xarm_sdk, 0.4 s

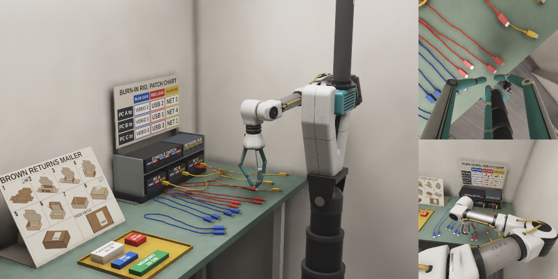R 365 -236 91, -5 -1 -100, -96 -27 5, 20, tips 0 -11 200, 19 12 200, -13 7 200. Base. Camera -510 1583 781, 50 -83 -25, -86 -51 0
arm.set_servo_cartesian([365.1, -236.0, 90.5, 177.3, 0.2, -74.4])
arm.set_gripper_position(96)
arm.move_thumb(0.0, -11.4, 199.9)
arm.move_index(19.0, 11.6, 199.8)
arm.move_middle(-13.1, 7.4, 200.0)
base.move(0.0, 0.0, 0.0)

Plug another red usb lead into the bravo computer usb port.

arm.set_servo_cartesian([353.9, -228.9, 62.3, 177.7, 0.5, -69.8])
arm.move_thumb(0.0, -11.5, 199.7)
arm.move_index(18.7, 11.6, 200.2)
arm.move_middle(-13.2, 7.5, 200.0)
base.move(0.1, 0.0, 0.0)
